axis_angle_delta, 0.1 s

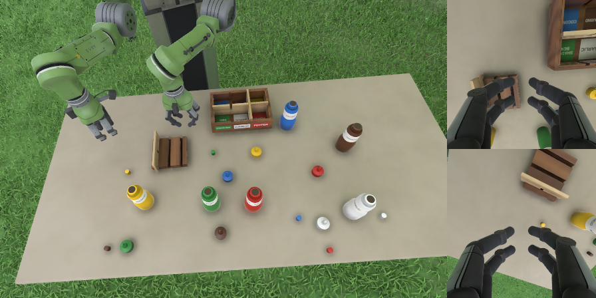R 384 -361 934, 0 1 -100, 98 19 1, 22, tips 18 -19 146, 18 19 146, -18 19 147, -18 -19 146. L 401 -112 887, -1 1 -100, 35 94 1, 22, tips 19 19 147, 18 -19 147, -18 -19 147, -18 19 146. Base. Camera 929 -104 1595, -46 10 -88, 31 95 -5

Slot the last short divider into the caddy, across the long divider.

right position: -0.9 -5.4 1.9; rotation: -0.09 0.04 -1.00 7.0; gripper: 2.2; thumb: 0.0 0.1 0.0; index: 0.0 0.0 0.0; middle: 0.0 0.0 0.0; ring: 0.0 0.0 0.0
left position: -0.1 -5.9 -1.2; rotation: -0.22 -0.11 0.97 3.6; thumb: 0.0 0.0 0.0; index: 0.0 0.0 0.0; middle: 0.0 -0.1 0.0; ring: 0.0 0.0 0.0
base: 0.0 0.0 0.0
